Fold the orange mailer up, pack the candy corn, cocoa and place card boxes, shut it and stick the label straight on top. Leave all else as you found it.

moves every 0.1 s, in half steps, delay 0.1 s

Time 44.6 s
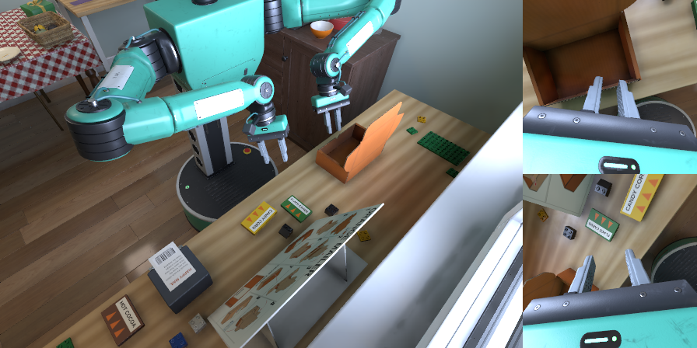C550 R510658395523593473407530522063e421589358 L562667437521592466404513476023e610593523

R431492445516536498531 L447496461506518502540e483484430
R431492445514536498500 L449496461506520502538
R431492443514536498500 L447498461508520500500
R433494443514536498500e412512513 L449498459508520500500
R433496443514538498500e418510517 L449498459506520502500
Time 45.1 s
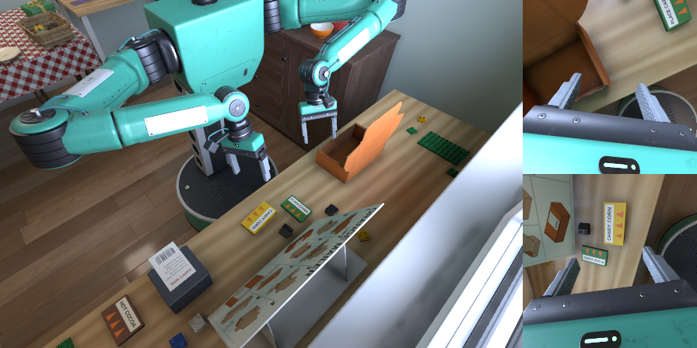C550 R492656380517596480421526555094e395593360 L549666426515594469401513494082e605590504

R435496443514538500500 L451500459506518502500
R435496443512536500500 L451502461506518502500
R437498443512536500500 L453500459504520502500
R437500443512536500500 L453500459504520502500e471498446
R435500441510538502500 L453502457504520502500e469502444
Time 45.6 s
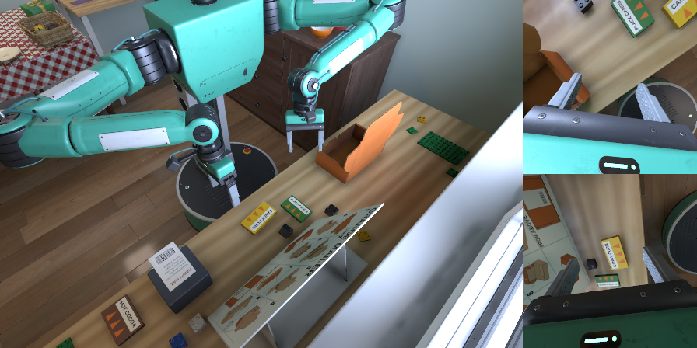C550 R475656364512598487445517581094e375598365 L536667414507596473401511513082e598590489

R435500441510538504500 L453502459504520502500e471510448
R437500443510538504500 L453504459504520502500e471514450
R439502443510538502500 L455504457504520502500e467512449
R437504441510538504500 L455506457504520502500e467512451
R437506441508538504500 L455504457504520502500e467514453
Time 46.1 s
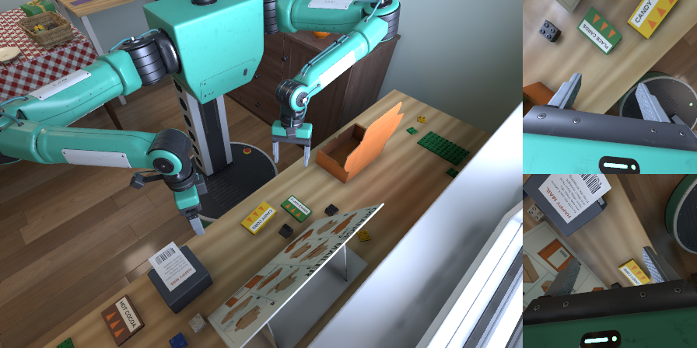C550 R458657347505600494476507597094e364601371 L524668402501597476405509531082e590592475

R439508441508538506500 L457506457504520504500e467520455
R441508441508538506500 L457508457502518504500e465518457
R441508441508538506500 L459508457502518504500
R439510441506538506500 L457508457502520502500
R439512441506538508500 L459510455502520502500
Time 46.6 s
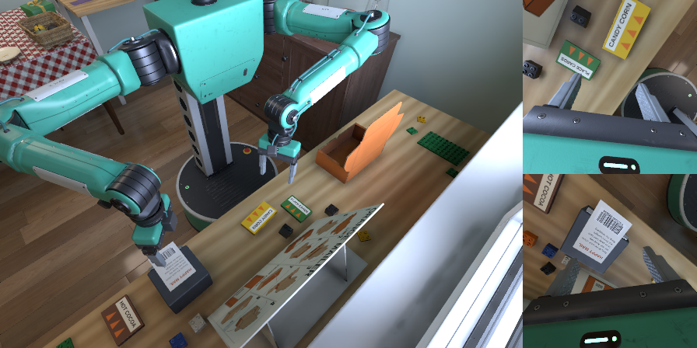C550 R442660330499600501511499599094e359603374 L512671390494598480412505548082e580597463

R441514443506538508500 L459514455502520504500
R443518441506538508500e510494494 L461514455502520504500
R443520441504538508500e514496490 L463516455500520504500
R443520441504538510500 L465520455500520504500
R443526443504538510500 L469522460500518504500
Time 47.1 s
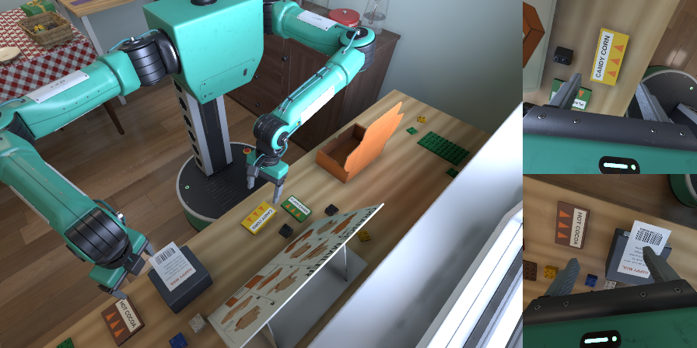C550 R426665314493599508545496589094e361603372 L502675377488598484423500563082e570605454

R447530441504538512500 L480514474500512502500
R449534443502538512500
R453540447502536512500
R457542455500534512500
R474528474500522508500
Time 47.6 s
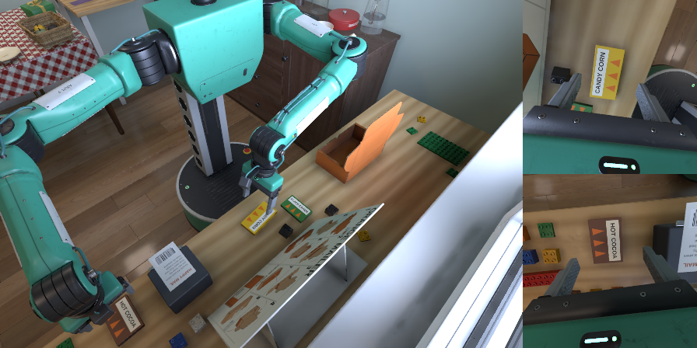C550 R413676299486598515573500569094e369605368 L500677374486598485426500567082e566607452

hold
R500498502
hold
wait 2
R502496502 L502498504
R504496504
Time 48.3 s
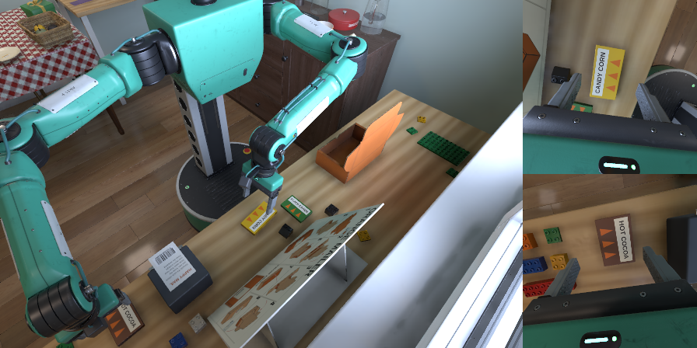C550 R412678297486598515575501566094e370606367 L500677374486598485426500567082e566607452

hold
hold
hold
R500528514 L498528496e490516492
R500558524e496514500 L494560488e478534486
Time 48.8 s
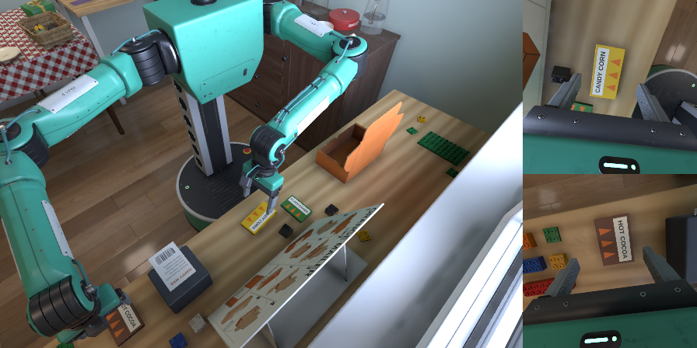C550 R412678298486598515575501566094e370607367 L500678374486598485426500567082e566608451

R496574526e498512498 L490576486e474548486
R494570522 L490570488e474548488
R494560518 L492560494e478540492
R496542512 L496540496498498500500
R498522508 L496524498
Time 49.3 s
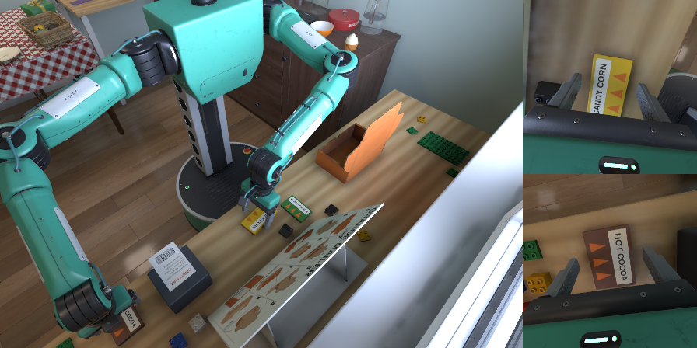C550 R411696303485598516575501566094e370609367 L498696370486598485426499567082e561618449

R498510504 L498512500
hold
R500498504500502500500
R500496504500502500469 L500498504500500500470
hold
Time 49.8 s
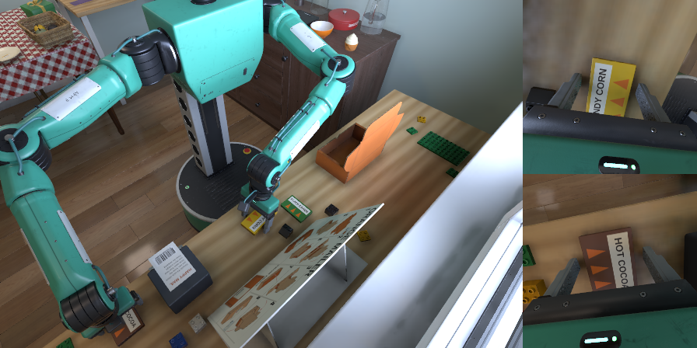C550 R411699304486598516576500565094e370610367 L498698370486598485426500567082e560619448

L500498502
hold
R502490502 L502492502
R502458502 L504464508500500500492
R500422504498500500492 L506434512
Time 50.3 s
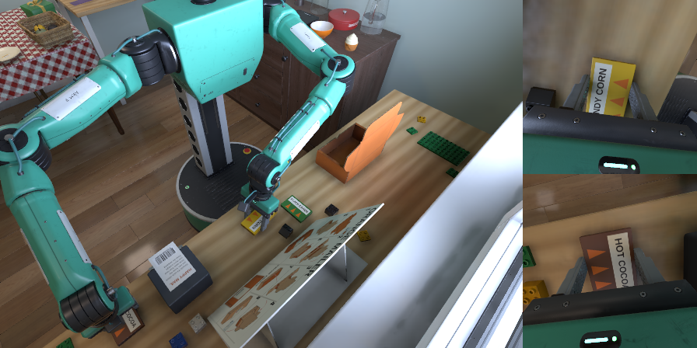C550 R411698304486598516576500565069e369609368 L498697370486598485426500567057e561618449

R500402504 L506420514e516456506
R500402504500500500500e490482506 L506418514e516454506
R500404502e498494500 L508420512e514456506
R500412502e498488502 L508428510e512462508
R500440502 L504450506
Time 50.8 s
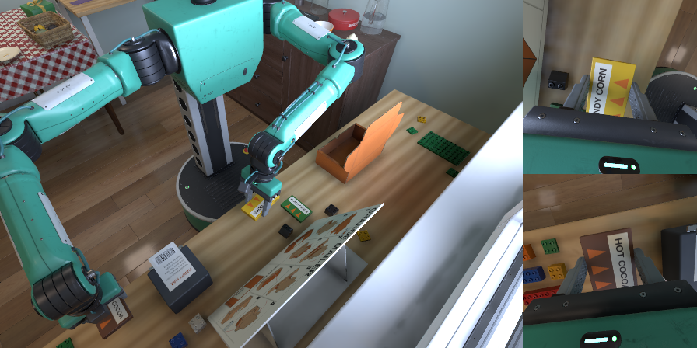C550 R411674303486598515576501566068e364604371 L499677373486598485426500567057e566606451

R500476504 L500480506
hold
hold
R526486526500486496500 L532492530502484500500
R549476551500472492500 L561486559504468500500
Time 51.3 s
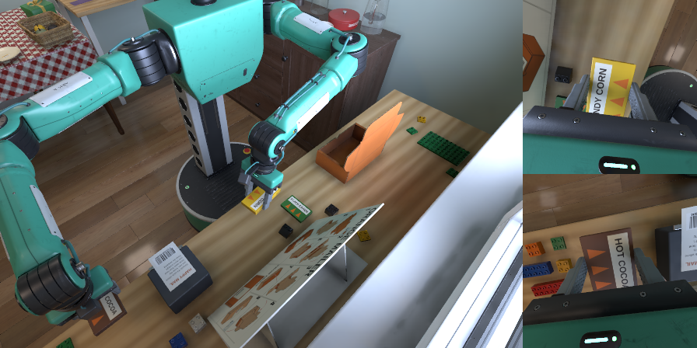C550 R411669304486598515575500566068e363603371 L500673373486598485425499566057e568604453

R561472563500466492500 L579484571504462500500e569472555
R563478563500464492500 L579488571504462498500
R561484559502464492500 L579492565504462498500
R563488559502466492500e504490498 L581492563504460498500
R563488561500466492500 L581492561504460498500
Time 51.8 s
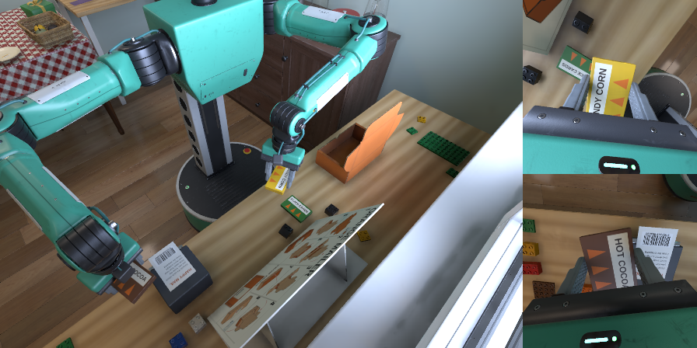C550 R427664319489599512550496586068e361603372 L520671391493598484407499536057e586597469

R565488561500466492500 L583494563504460498500
R563490561500466494500 L583498563502462500500e549490569
R567492559500464494500 L585496561502462500500e545488571
R567492559500464494500 L585496559500460498500e541492571
R565494559500466494500 L585498557500460498500e539496573
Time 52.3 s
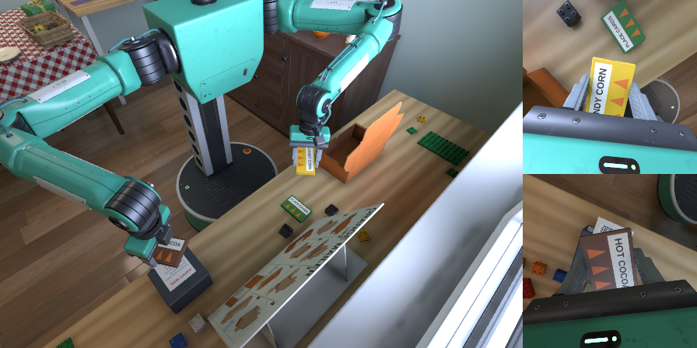C550 R444662335491599508520494598068e365602370 L542670407499599484400499501057e599594488

R565494559498466494500 L585500557500460498500e535498573
R563494557498466494500 L585502557500462498500e533498577
R565496557500464494500 L587504557498462498500e529498578
R565498557500466494500e542486481 L585506555498462498500
R567498557498466494500e550488479 L587510555498460498500
